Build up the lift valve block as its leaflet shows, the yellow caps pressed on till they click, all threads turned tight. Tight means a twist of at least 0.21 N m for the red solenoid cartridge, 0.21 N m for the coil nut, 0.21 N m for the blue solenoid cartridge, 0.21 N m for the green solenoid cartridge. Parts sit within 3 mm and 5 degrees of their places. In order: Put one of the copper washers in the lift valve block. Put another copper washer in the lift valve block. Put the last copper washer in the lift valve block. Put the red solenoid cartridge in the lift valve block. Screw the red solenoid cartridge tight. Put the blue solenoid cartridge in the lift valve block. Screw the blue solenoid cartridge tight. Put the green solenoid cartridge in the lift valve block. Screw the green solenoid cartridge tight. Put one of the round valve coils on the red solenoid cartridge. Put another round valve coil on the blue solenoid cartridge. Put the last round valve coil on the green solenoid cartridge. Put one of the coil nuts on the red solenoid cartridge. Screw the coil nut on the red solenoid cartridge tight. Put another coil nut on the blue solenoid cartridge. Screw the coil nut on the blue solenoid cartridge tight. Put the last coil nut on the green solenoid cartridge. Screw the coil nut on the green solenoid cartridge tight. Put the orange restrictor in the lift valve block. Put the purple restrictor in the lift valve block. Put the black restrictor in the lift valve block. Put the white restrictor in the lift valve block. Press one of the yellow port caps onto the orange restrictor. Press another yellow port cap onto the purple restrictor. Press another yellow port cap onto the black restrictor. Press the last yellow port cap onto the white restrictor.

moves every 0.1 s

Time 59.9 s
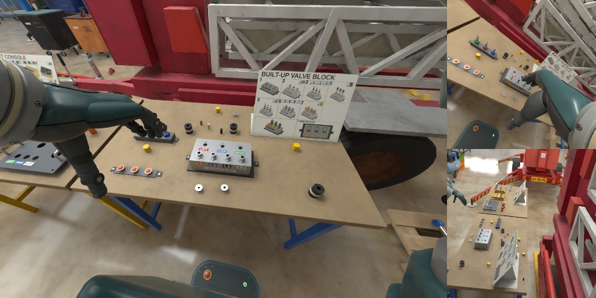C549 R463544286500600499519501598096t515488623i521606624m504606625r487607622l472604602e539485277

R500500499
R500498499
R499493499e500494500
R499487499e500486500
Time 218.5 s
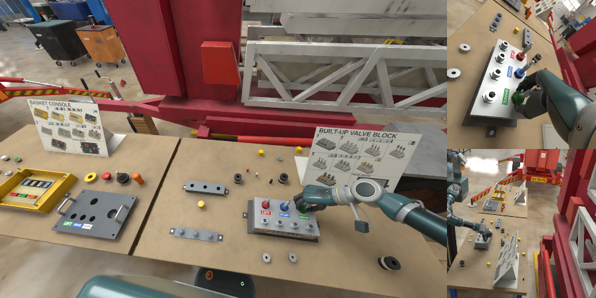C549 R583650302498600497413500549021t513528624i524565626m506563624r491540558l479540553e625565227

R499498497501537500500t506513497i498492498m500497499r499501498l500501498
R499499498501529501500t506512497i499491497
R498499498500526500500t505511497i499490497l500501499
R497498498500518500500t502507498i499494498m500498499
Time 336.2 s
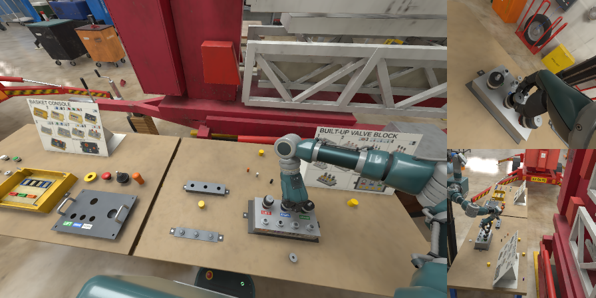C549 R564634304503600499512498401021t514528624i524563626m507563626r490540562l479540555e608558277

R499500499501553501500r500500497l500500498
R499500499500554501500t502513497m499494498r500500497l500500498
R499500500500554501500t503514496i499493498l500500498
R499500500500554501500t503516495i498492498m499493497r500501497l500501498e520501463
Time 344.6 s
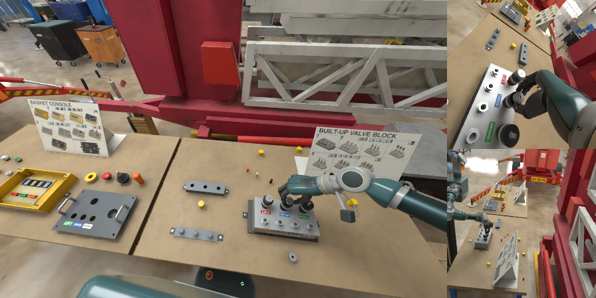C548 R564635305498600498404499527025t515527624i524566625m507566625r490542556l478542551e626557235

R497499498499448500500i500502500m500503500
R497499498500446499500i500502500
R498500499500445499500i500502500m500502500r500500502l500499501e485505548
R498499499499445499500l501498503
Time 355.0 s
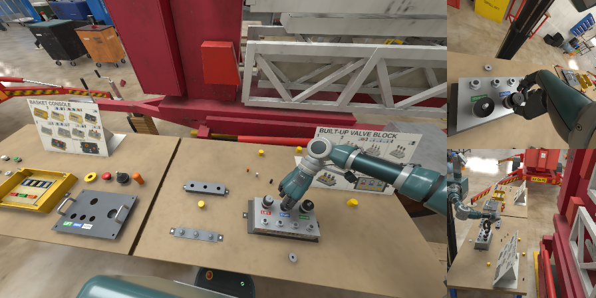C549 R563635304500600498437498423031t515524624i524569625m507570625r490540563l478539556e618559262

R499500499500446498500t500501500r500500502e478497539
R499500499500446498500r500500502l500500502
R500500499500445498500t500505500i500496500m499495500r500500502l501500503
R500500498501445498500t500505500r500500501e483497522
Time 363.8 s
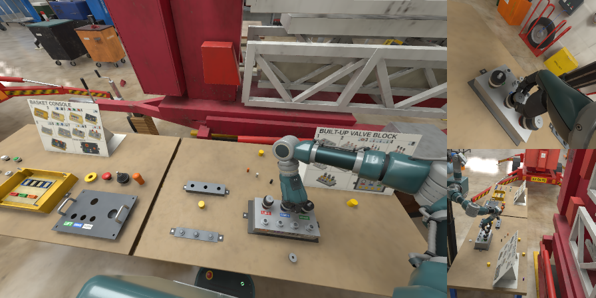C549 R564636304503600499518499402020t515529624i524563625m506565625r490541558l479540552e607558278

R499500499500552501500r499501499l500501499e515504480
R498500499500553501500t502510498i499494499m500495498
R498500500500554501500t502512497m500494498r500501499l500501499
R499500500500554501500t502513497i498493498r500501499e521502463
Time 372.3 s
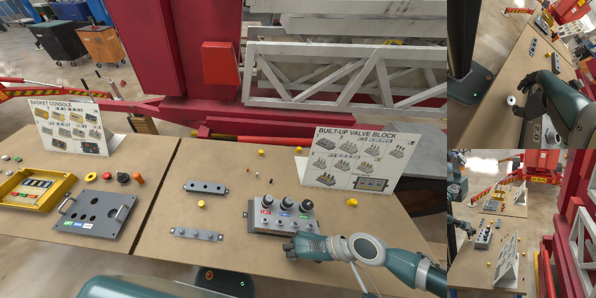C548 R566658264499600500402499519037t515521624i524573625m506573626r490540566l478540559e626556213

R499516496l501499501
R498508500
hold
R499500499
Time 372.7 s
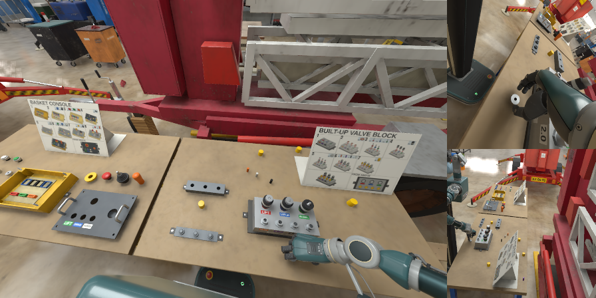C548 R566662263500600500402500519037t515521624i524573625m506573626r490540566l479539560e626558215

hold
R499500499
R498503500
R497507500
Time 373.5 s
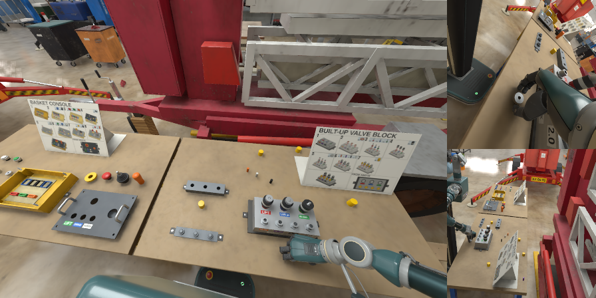C548 R566667264500600500402500519037t515521624i524573625m506573626r490540566l479539560e626560219

R498503499t500504500i500496500m500494499e500501505
R499502499t500504500i500496500m500495500e500499505
Rt500504500i500496500m500496500
Rt500503500i500496500m500496500
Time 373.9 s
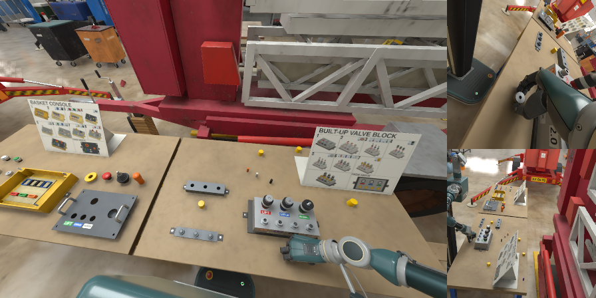C548 R566668264500600500402500519027t515526624i524568625m506566625r490540566l479539560e626560221

Rt500503500i500496500m500495500
Rt500504500i500496500m500495500
Rt500501500i500496500m500501500
Rt500499500i500495500m500501500
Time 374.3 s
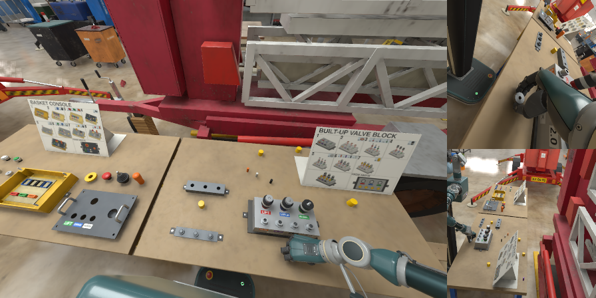C548 R566668264500600500402500519023t515526624i524564626m506564625r490540566l479539560e626560221

Rt500505499i499499500m500497499l500500499
Rt501511497i499497498m500494498r500500497l500500498
Rt501509498i499499499m500496499l501500497
Ri500497499m500496499r500500497
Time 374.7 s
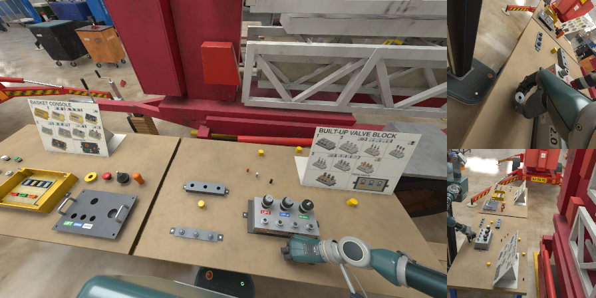C548 R566668264500600500402500519021t515528624i524564625m506563625r490540563l479539557e626560221

Rt501509498i500496499r500500497l501501497
Ri499495499m500495498r500500497
Rt501510498m500494498r500500497l500500498
R498498499r500500497l500500498
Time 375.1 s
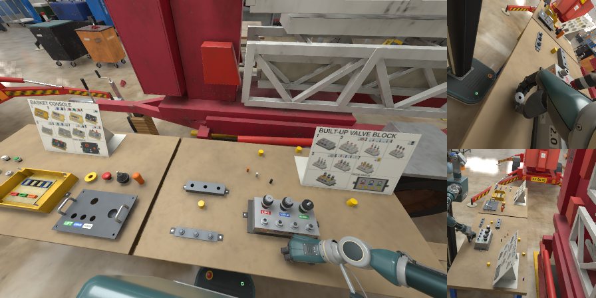C548 R566668263500600500402500519020t515528624i523564625m507562625r490540560l479539554e626560221

R499488500500499500500l500500498
R500476503500496500500
R504464511500492500500r500501498l500501498
R508456520500488500500t500511497i500495498
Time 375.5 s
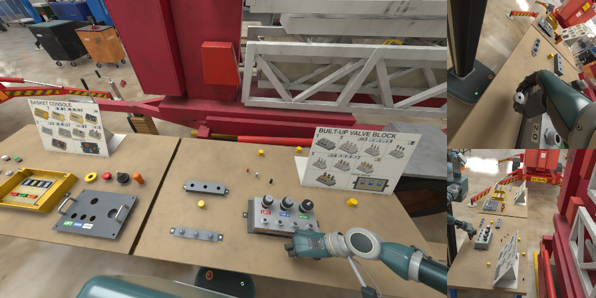C548 R568656267500600500401500511020t516528624i523564625m507562625r490541557l479540552e626557217

R511455528500484500500t500512497i500494498
R513458534500482499500t500513496m499493497r499501499l500501499
R515461538500481499500t501514496
R516463540500481500500r499502499
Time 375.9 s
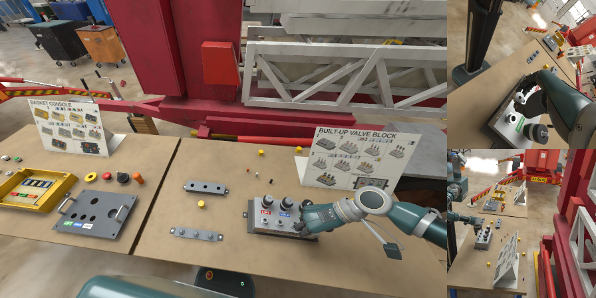C548 R574639282500600501401500484019t515529624i524564625m506562625r490542556l478541551e627556221

R516465541500483500500i498494498
R516468540499485499500e499496537
R514476536499488499500e497495536
R512486530500491499500
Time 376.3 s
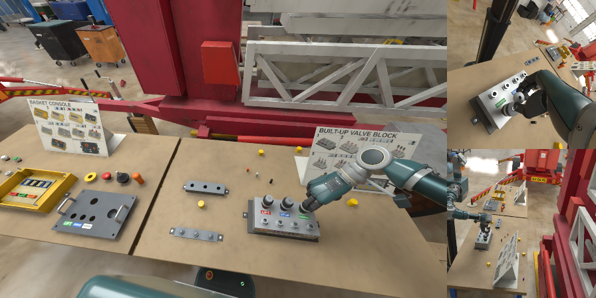C549 R581627299500600500407500464019t515529624i523564625m506562625r490543556l478541551e626554236

R507500517500495500500
R502510505
R499510499
R499503499501500499500
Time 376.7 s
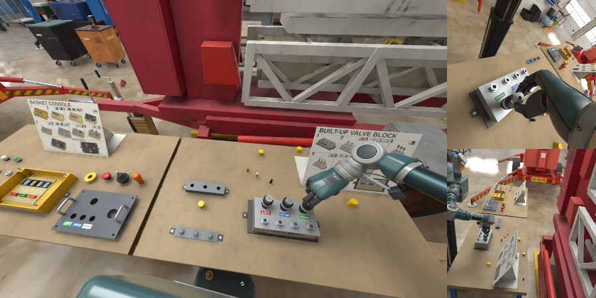C549 R582629302499600500408499461019t515529624i523564625m506562625r490543556l478541551e625555242

R498500499
hold
hold
R499500501
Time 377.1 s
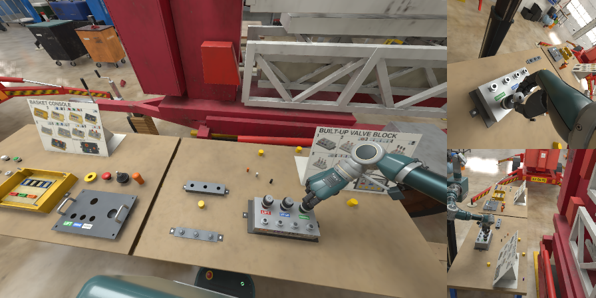C549 R582630302500600500408500461019t515529624i523564625m506562625r490543556l478541551e625555242

R499501502500500501500
R498503501
R498505500
R499505499
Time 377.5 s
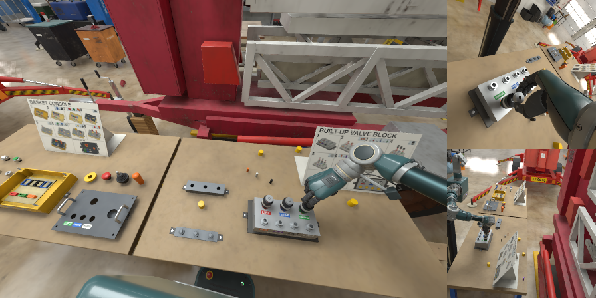C549 R582631302499600500408499461019t515529624i523564625m506562625r490543556l478541551e624556243

R499505499
R499505499
R499505499
R499505499
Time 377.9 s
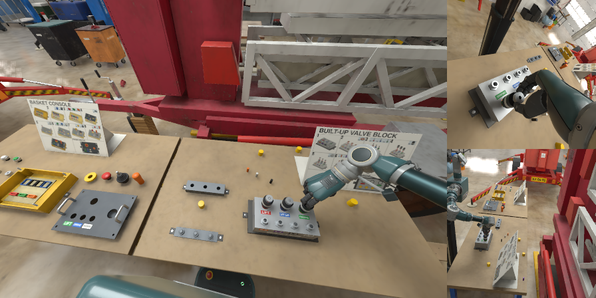C549 R582634302499600500408499461019t515529624i523564625m506562625r490543556l478541551e624557243

R498505499
R498504499
R499499499
hold
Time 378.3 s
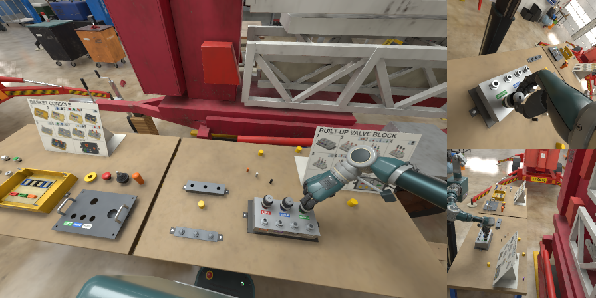C549 R582634302499600500408499461019t515529624i523564625m506561625r490543556l478541551e624557243

hold
hold
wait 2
R499499499500520500500
R499499499500539500500
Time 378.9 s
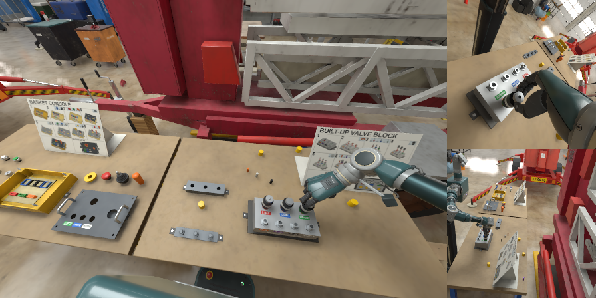C549 R582635302499600500402499480019t515529624i523564625m506561625r490543556l478541551e625557240

R499499498501546500500
R499499499501547500500
R499499499500547501500
R499500499500546501500
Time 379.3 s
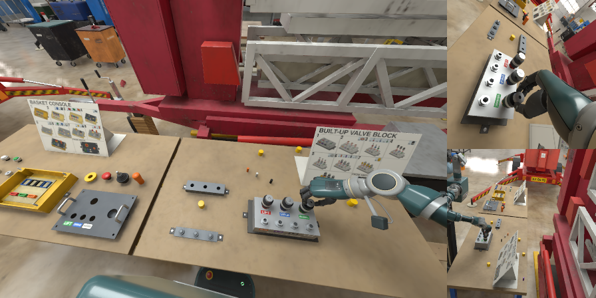C548 R583635302500600500412500547019t514529624i523564625m506562625r490543556l478541551e627556224

R499500499501541500500
R499499498501534500500
R498499499500529501500
R498499499500519501500
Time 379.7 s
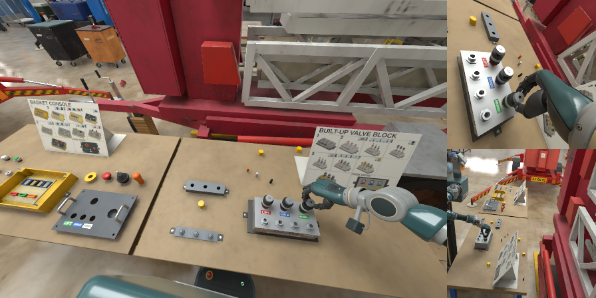C548 R583635302500600501444500583019t514529624i523564625m506562625r490543556l478541551e626554215

hold
hold
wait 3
R497499499
hold
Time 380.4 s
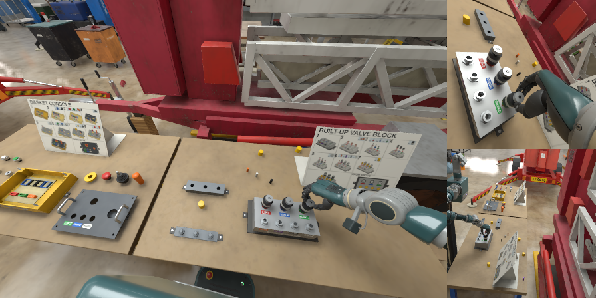C548 R583635302500600501446499584019t514529624i523564625m506562625r490543556l478541551e626554214

hold
R498499499500488499500t501507498i500496499m500496498
R498499499500475499500t500501500i500499500m500499500
R498499499500470500500t500499500i500501500m500501500
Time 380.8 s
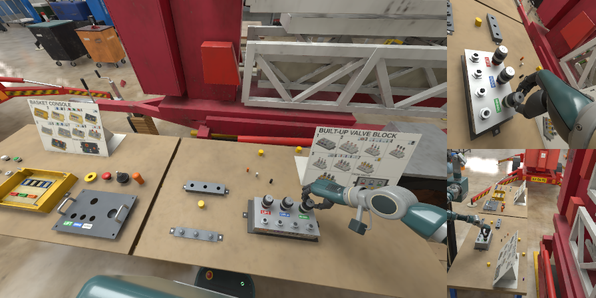C548 R583635302501600501432500573020t514528624i524565625m506562625r490543556l478541551e626554216

R498499499500464500500t500499500i500502500m500502500
R498499499500456499500t500498500i500502500m500502500e502503532
R498499499500450499500t500497500i500502500m500502500
R498499499500447500500i500501500m500502500
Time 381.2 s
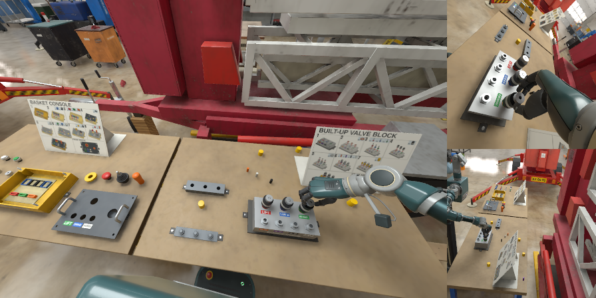C548 R582634302500600501402500520026t514526624i524567625m506565625r490543556l478541551e626556228

R497500498500446500500m500501500e495503546
R498499499500446499500m500503500r500499504l500500502
R499499500500446498500l500500503
R499500499500446499500
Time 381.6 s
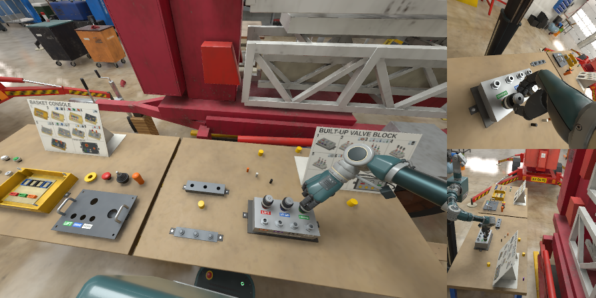C549 R582634302499600501417499444029t514524624i524568625m506568625r490542559l478541553e623558247

R499500499500446499500t500501500r500499501e487501538
R500500499500446498500l500499501
R500500500500446498500t501505500i500496500m501495500r500499506l501498506e487497530
R500500500500446498500
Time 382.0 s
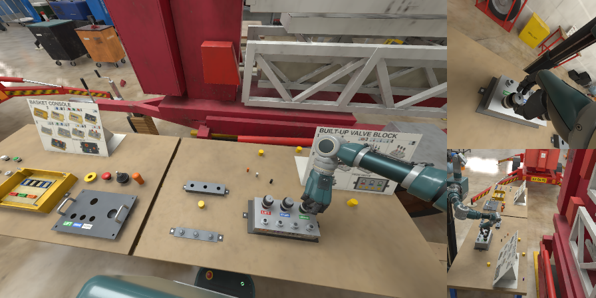C549 R582634301498600500483499401027t514525624i524567625m506568626r490541561l478540556e618557261

R499500499500456498500t501499500i500496500m500495500l501499504
R499500499500477498500i500501500m500494500
Rt500498500
hold
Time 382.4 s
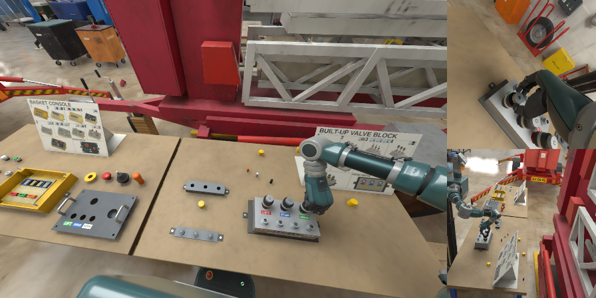C549 R582634301499600499523499403024t515525624i524566625m507561626r490540566l479539560e616557266

Rt500506499i500497499m500498498
Rt501511498i499494499m499495497r500500497l500500498
R499500500501500500500t501515496i499492498m499493496l501500497
R499500500501510500500t501513497r500500497
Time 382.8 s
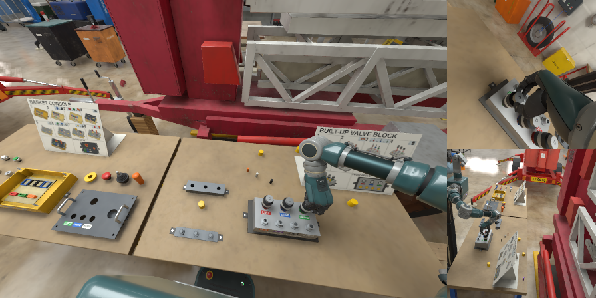C549 R582634302499600499522499402020t515528624i524564625m506561625r490540563l479539557e616557266

R499500499500531500500m500492497r500500497l501501497e505499491
R499500499500547500500t501510498m500494498
R499499499500553500500t503512497m500494498r500500497l500500498
R500500499501555501500r500501497l500500498
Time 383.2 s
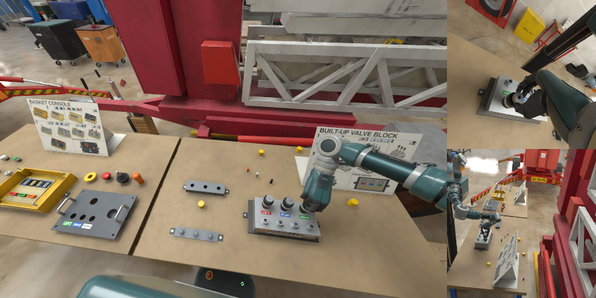C549 R582634302500600499456499410019t514528624i524563625m506560625r490540560l479540554e619557259

R500500498501555501500l500500498e514500463
R499499498500555501500r500501497l500501498
R499500498500555501500
R499499498500554501500
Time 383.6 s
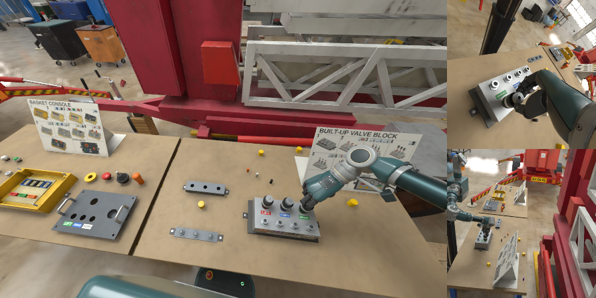C549 R582635302499600500405500470019t514528624i524563625m506560625r490541557l478541552e624558243

R499499497500554501500r500501499l500501499
R499499497500554501500
R498499497501553501500
R498499497501549500500
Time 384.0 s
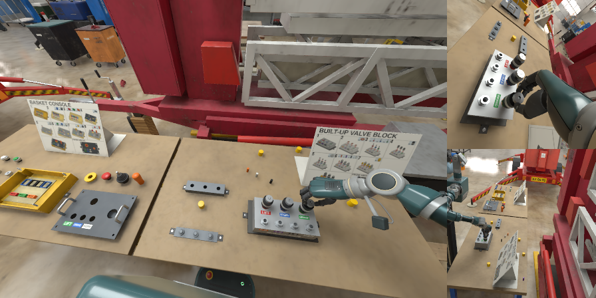C549 R582635302500600501411500546019t513528624i524563625m506561625r490542556l478541551e626556224

R498499497500541501500
R498499497500535501500
R497499497500530501500t504510498m500494498r500501500
R497499497501510500500t502504499i499497499m500497499
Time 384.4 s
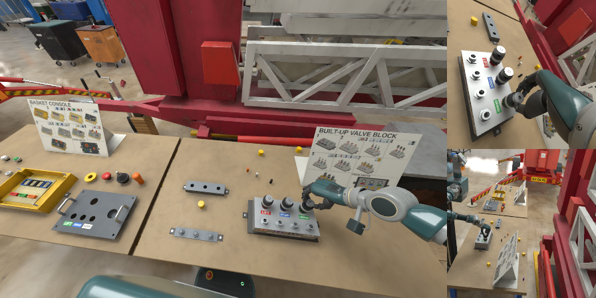C549 R583635302500600501441499581019t513528624i524564625m506561626r490543556l478541551e626554214

R497499497500486500500t500499500i500501500m500501500r500499500
R497500498500473500500t500499500r500499500
R496500498500466500500t500498500i500501500m500501500
R497500498500458499500t500498500i500501500m500502500e502503530
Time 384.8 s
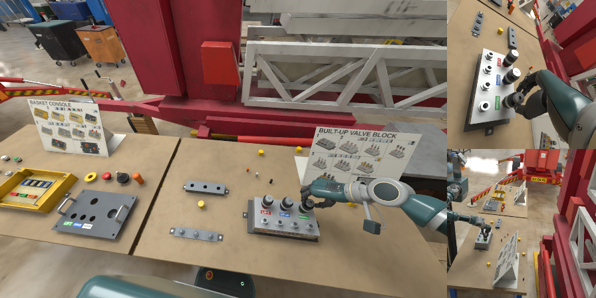C548 R582635302500600501413499550024t514526624i524566625m506564626r490542556l478541551e626555219

R497500499500451499500t500496500i500503500m500502499
R499499500500447499500i500502500m500501499
R498500499499446500500e496504547
R498499500500446499500t500501500m500504500r500499502l500499501
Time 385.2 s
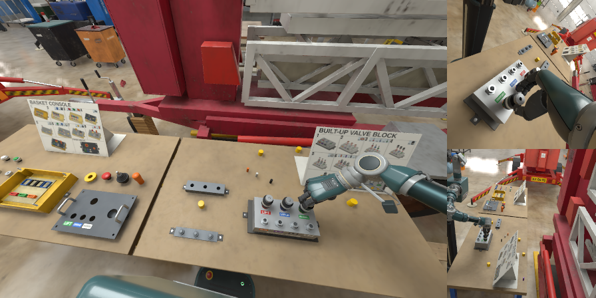C549 R582634302499600501403499475029t513523624i524568625m506566625r490542556l478541551e625556237

R499499500500446499500t501501500r500499504l501497503
R499500499499446498500i500501500l501498505
R499500499500446498500e486499542
R500500499500446498500m501500500r500500502l500500503
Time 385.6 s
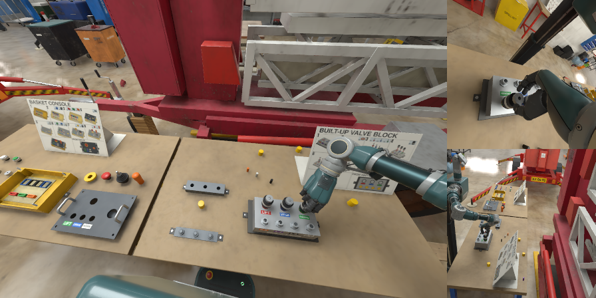C549 R582634301498600500451499413030t514524624i524569625m506569625r490541560l479539556e621557255

R500500500500446498500t501503500i500497500m501496500r500499506l500500504
R499500499500446498500t501504500i500496500m500495500e488499525
R499500500500459499500i500496500m500495500
R499500499500499499500t500498500i500496500m500495500
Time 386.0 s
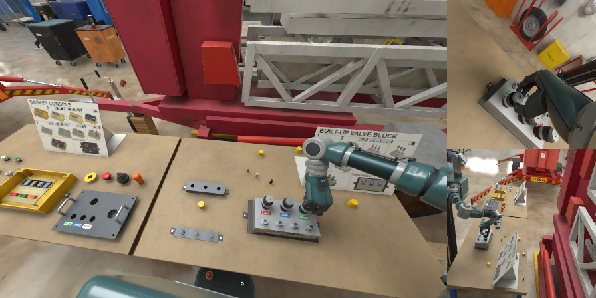C549 R582635301499600499512499401023t515527624i524566625m506564625r490540566l479539560e617557264

R499500499500536499500i500501500m500495500e506503488
R500500499500551500500i500501500m500495500
R499500500500554501500t500501500i500499500m500499500
R499500500501555500500t501507499i499496499m500497498r500500499l500500499e513501467
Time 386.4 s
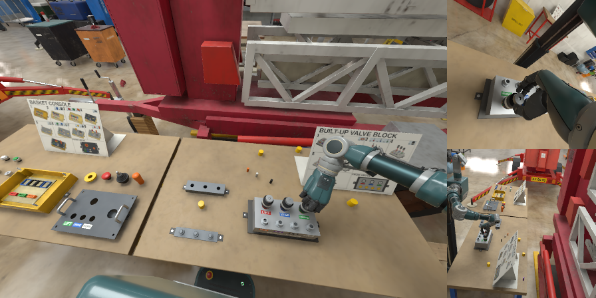C549 R582634302499600499442499419024t515525624i524565625m506562626r490540566l479539560e620558257

R499499500501555500500t501512498i499493499m500494497r500500497l501500497
R499499499501554501500t501514497i499493498m499493496
R499499498501554501500m499493497r500500497l501501497e511494453
R499499498500554500500t503513497i499493498m499492497r500500497l501500497
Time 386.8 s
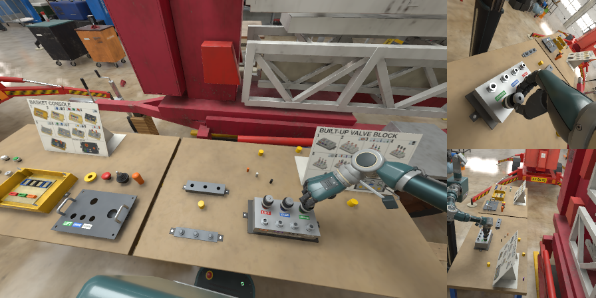C549 R582634302500600500401500485020t513527624i523562625m506561625r490540562l479540556e625557239

R499499499500554501500r500500497l500500498
R499499498501554501500t504513497r500500497l500500498
R499499498501551500500r500500497l500500498
R498499498501543500500
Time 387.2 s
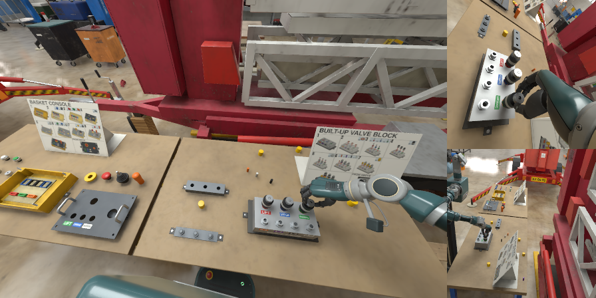C549 R582634302500600500418500557019t514528624i523562625m505561625r491540559l479539553e627555221

R498499498501535501500r499501498l500501498
R498499498501531501500m500493497
R498499498500515500500t502506499i500497499m500497499r500501500l501500500
R497499497500491499500t499500500i500499500m500501500r501499501l500499501
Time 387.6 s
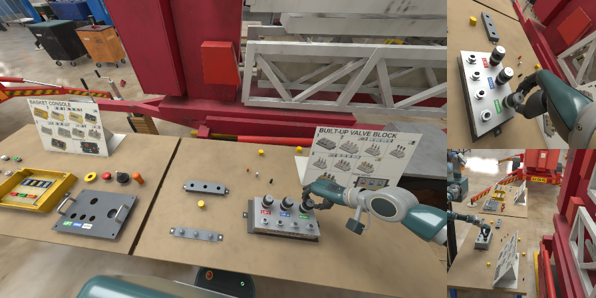C548 R583634302500600501439500579020t514528624i524563625m506562626r490540558l479540552e626554214

R497499498500474499500t500499500i500501500
R497499498500467500500t500498500i500501500m500501500
R498500498500459500500t500497500i500501500m500501500
R498500499500452500500t500496500i500503500m500502500e501503537
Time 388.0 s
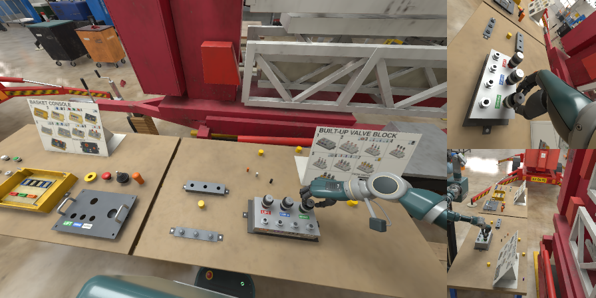C548 R582635302500600500407500537025t514525624i524565626m505565626r491539559l478539553e627555222

R498499500500448500500t500498500m500502499
R498499500501446499500
R498500499500446499500t501501500i500502500m500504500r500500502l500500502e493505547
R499500499500446499500m501503500r499501505l501499503
